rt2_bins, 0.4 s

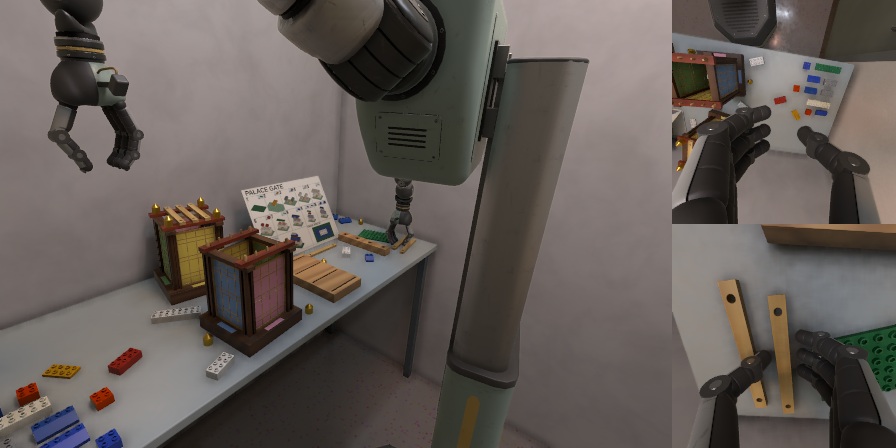R 283 -749 18, -1 1 -100, 100 -8 -1, 27, tips 0 -23 145, 23 21 147, 0 22 146, -23 21 147. L 500 317 493, 1 -1 -100, 13 99 0, 31, tips 0 25 145, 23 -23 147, 0 -23 147, -23 -24 147. Base. Camera -96 644 604, 42 -84 -34, -89 -46 4

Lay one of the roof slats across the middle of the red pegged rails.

0 128 129 128 128 128 128 218 128 132 128 128 123 128 128 125 128 128 123 128 128 128 128 128 128 128 194 128 128 128 128 128 128 128 128 128 128 128 128 128 128 128
